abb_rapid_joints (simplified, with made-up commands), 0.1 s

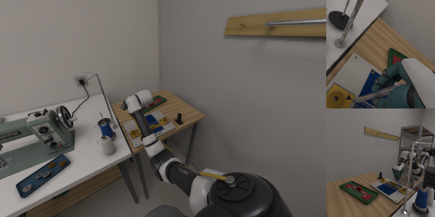R joints 41 4 92 1 -97 4, 595 -262 105, 0 0 -100, 100 -8 0, 2, tips 15 39 124, 25 55 125, 6 55 125, -10 43 56, -22 42 51. Torso joints 443. Base. Head -38 35. Camera 63 -57 567, 65 -50 -58, -61 -79 0
MoveAbsJ [41.4,3.9,92.5,1.0,-96.8,3.8], v10, fine, tool0;
g_MoveTo 1.7;
Set_thumb [15.0,38.5,123.8];
Set_index [24.7,55.3,124.7];
Set_middle [6.5,55.3,125.3];
Set_ring [-9.9,43.1,56.1];
Set_little [-21.9,41.5,50.7];
Set_torso [443.4];
Set_base [0.0,0.0,0.0];
Set_head [-37.6,34.9];

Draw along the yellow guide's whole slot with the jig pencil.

MoveAbsJ [41.2,4.9,92.5,2.0,-96.6,3.8], v40, fine, tool0;
g_MoveTo 0.0;
Set_thumb [17.1,52.7,118.7];
Set_index [21.6,47.7,122.4];
Set_middle [6.0,48.1,121.4];
Set_ring [-10.0,42.9,56.0];
Set_little [-21.6,41.5,50.6];
Set_base [-0.1,0.1,0.0];
